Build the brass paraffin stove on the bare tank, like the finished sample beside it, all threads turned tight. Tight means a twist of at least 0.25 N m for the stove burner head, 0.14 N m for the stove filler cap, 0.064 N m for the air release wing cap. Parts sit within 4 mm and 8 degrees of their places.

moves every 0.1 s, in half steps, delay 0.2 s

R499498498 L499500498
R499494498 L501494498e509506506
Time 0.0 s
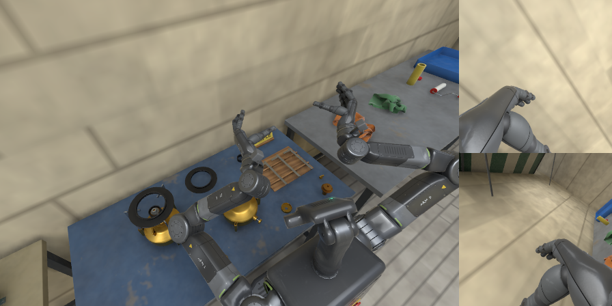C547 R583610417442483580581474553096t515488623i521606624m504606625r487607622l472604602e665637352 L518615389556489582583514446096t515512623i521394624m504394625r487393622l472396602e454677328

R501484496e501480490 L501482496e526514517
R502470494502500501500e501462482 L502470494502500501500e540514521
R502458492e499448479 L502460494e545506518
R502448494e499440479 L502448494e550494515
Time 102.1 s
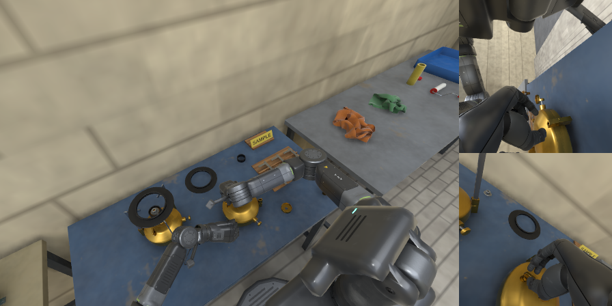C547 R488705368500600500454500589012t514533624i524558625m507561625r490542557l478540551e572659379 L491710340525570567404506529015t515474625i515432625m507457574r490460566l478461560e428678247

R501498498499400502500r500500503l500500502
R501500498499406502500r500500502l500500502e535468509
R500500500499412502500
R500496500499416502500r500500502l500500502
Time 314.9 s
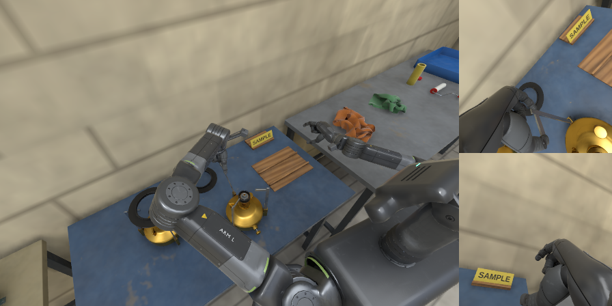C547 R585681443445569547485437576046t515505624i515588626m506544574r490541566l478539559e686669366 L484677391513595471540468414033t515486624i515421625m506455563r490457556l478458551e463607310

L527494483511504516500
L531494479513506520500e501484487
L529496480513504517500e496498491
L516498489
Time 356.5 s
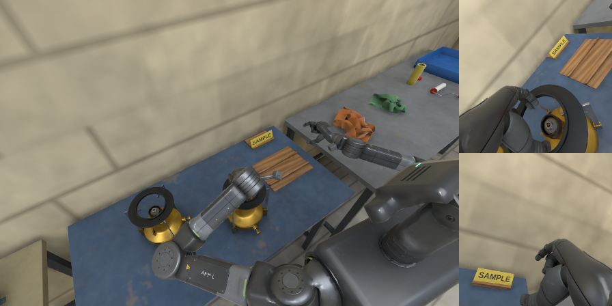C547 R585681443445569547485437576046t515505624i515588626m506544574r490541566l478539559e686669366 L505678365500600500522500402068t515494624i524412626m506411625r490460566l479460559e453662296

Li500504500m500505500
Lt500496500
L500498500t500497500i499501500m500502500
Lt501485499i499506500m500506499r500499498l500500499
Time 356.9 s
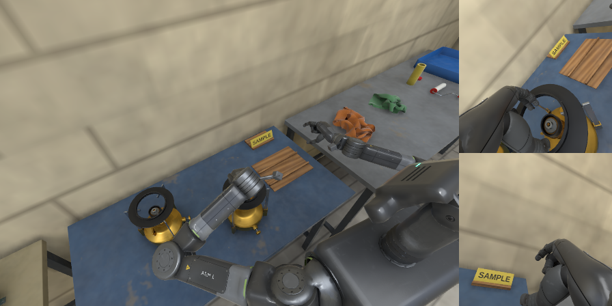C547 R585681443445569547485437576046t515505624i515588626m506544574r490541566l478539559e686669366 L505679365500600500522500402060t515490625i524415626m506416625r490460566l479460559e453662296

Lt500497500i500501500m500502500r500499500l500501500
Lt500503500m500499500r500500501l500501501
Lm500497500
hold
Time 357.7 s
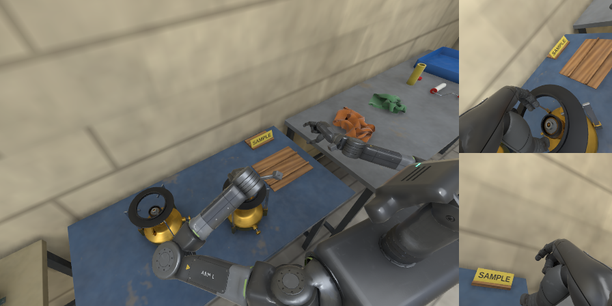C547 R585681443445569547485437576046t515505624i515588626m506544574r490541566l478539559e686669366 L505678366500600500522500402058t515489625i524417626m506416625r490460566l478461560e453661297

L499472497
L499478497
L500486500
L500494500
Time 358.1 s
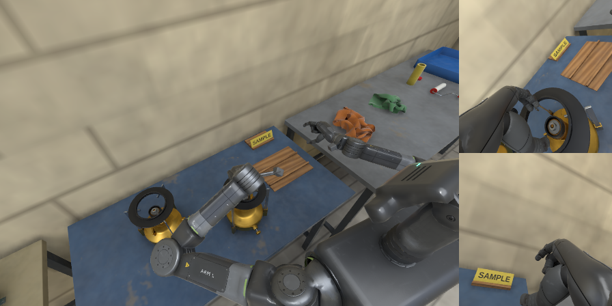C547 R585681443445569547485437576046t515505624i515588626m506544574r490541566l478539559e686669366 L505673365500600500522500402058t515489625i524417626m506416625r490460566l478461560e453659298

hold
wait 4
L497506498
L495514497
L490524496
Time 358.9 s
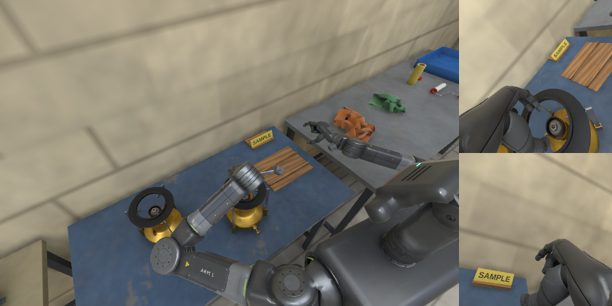C547 R585681443445569547485437576046t515505624i515588626m506544574r490541566l478539559e686669366 L505672365500600500522500402058t515489625i524417626m506416625r490460566l478461560e453658299

L489528495
L493526493
L497516493
L500508493
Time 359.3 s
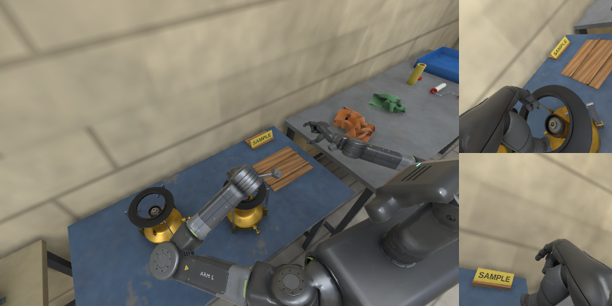C547 R585681443445569547485437576046t515505624i515588626m506544574r490541566l478539559e686669366 L504676365500600500522500402058t515489625i524417626m506416625r490460566l478461560e453660295

L500502493
L500500493
hold
L499500497
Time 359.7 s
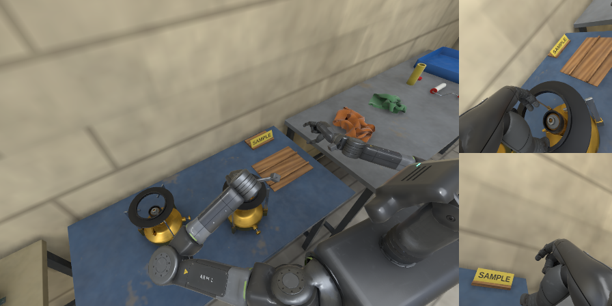C547 R585681443445569547485437576046t515505624i515588626m506544574r490541566l478539559e686669366 L503679364500600500522500402058t515489625i524417626m506416625r490460566l478461560e452661293

hold
L499498502
L500494504
L501484506
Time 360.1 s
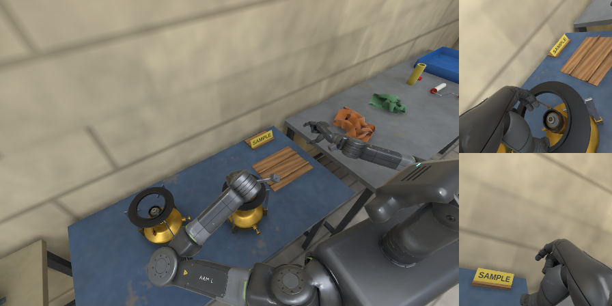C547 R585681443445569547485437576046t515505624i515588626m506544574r490541566l478539559e686669366 L503679363500600500522500402058t515489625i524417626m506416625r490460566l478461560e452661292

L501474506
L500472504
L499476502
L500484500
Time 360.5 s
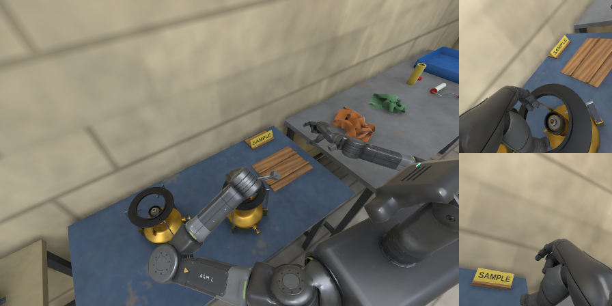C547 R585681443445569547485437576046t515505624i515588626m506544574r490541566l478539559e686669366 L503676364500600500522500402058t515489625i524417626m506416625r490460566l478461560e452660294

hold
hold
hold
hold
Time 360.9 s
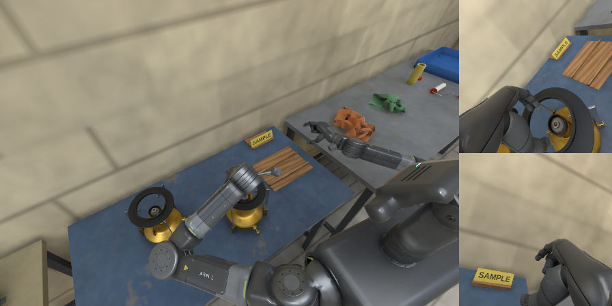C547 R585681443445569547485437576046t515505624i515588626m506544574r490541566l478539559e686669366 L503672365500600500522500402058t515489625i524417626m506416625r490460566l478461560e452658296

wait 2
L485494498
L469488497
L442482495
L423478492
L407480490
L400486490
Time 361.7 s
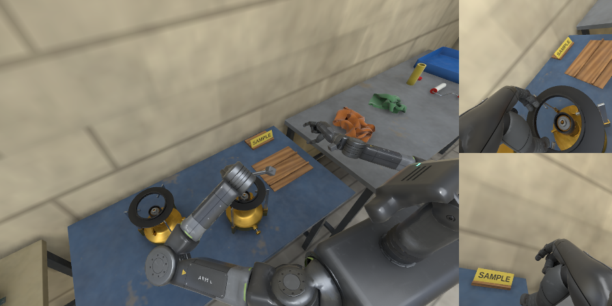C547 R585681443445569547485437576046t515505624i515588626m506544574r490541566l478539559e686669366 L497670364500600500522500402058t515489625i524417626m506416625r490460566l478461560e451657291

L398494491
L398498491
L402500491
L408498493
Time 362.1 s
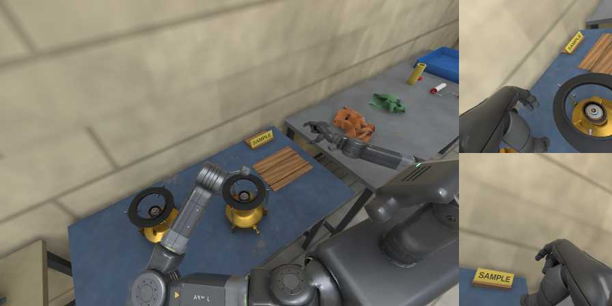C547 R585681443445569547485437576046t515505624i515588626m506544574r490541566l478539559e686669366 L475668362500600500522500402058t515489625i524417626m506416625r490460566l478461560e447653273

L430500495
L454498495
L478500498
hold
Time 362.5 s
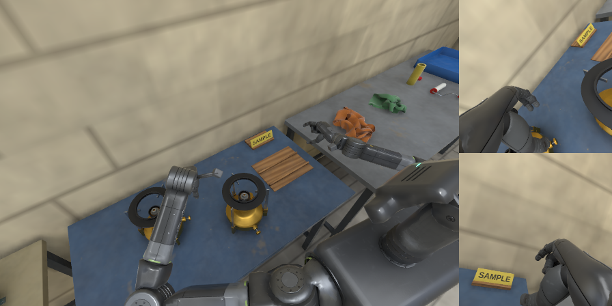C547 R585681443445569547485437576046t515505624i515588626m506544574r490541566l478539559e686669366 L459668361501600500522500402058t515489625i524417626m506416625r490460566l478461560e447651267

hold
hold
hold
hold
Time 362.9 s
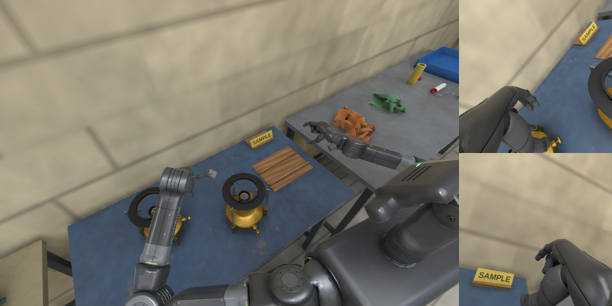C547 R585681443445569547485437576046t515505624i515588626m506544574r490541566l478539559e686669366 L456668361500600500522500402058t515489625i524417626m506416625r490460566l478461560e447651266

hold
hold
hold
hold
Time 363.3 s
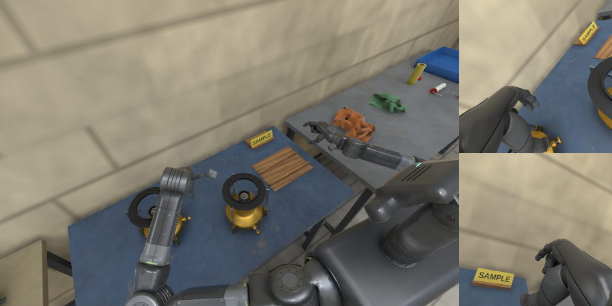C547 R585681443445569547485437576046t515505624i515588626m506544574r490541566l478539559e686669366 L456668361500600500522500402058t515489625i524417626m506416625r490460566l478461560e447651266

hold
hold
hold
hold
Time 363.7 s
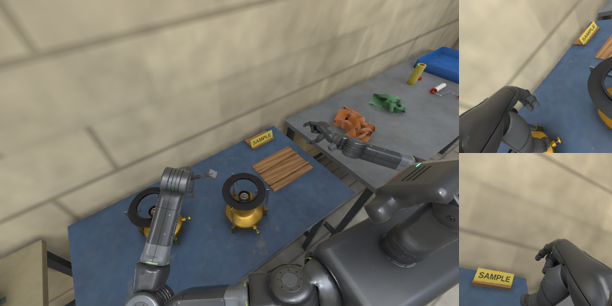C547 R585681443445569547485437576046t515505624i515588626m506544574r490541566l478539559e686669366 L456668361500600500522500402058t515489625i524417626m506416625r490460566l478461560e447651266

done
